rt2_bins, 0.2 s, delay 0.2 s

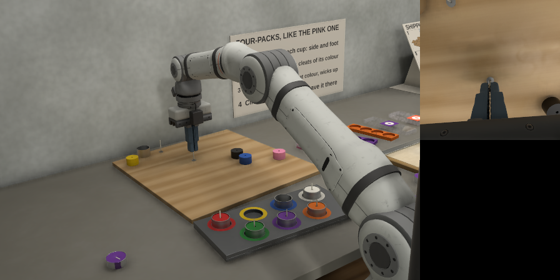R 779 -39 54, 0 0 -100, -1 -100 0, 2. Base. Camera -315 558 529, 81 -48 -35, -53 -84 -6

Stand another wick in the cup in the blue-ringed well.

0 128 128 135 128 128 128 255 128 128 128
